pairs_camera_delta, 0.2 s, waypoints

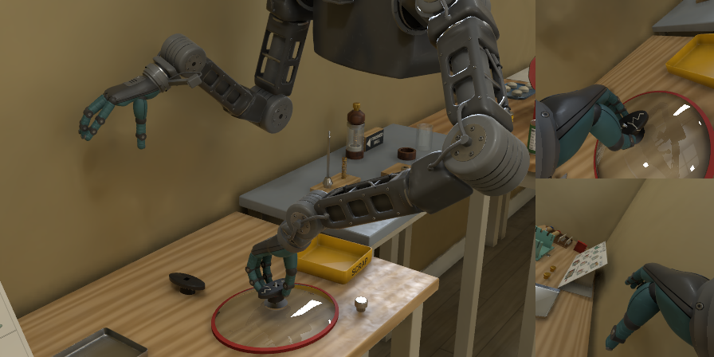R -308 -80 1507, -29 94 19, -81 -13 -57, 96, tips 15 -12 123, 21 106 124, 4 106 125, -13 107 122. L 17 215 1499, 0 93 37, 71 26 -66, 34, tips 16 -22 124, 21 -71 126, 4 -71 125, -13 -68 122. Base. Camera 1622, 0 -93 -37

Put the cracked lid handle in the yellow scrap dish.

R: position x=+0 y=+0 z=-1 rotation rx=+0.0 ry=+0.2 rz=-0.4 | L: position x=+8 y=-48 z=-5 rotation rx=+0.0 ry=-0.1 rz=-0.3 grip=-14 thumb thumb_x=+1 thumb_y=-20 thumb_z=-5 index index_x=+0 index_y=+12 index_z=-3 middle middle_x=+0 middle_y=+6 middle_z=-1 ring ring_x=+0 ring_y=+3 ring_z=-1 | base forward=+0 left=+0 turn_left=+0.0
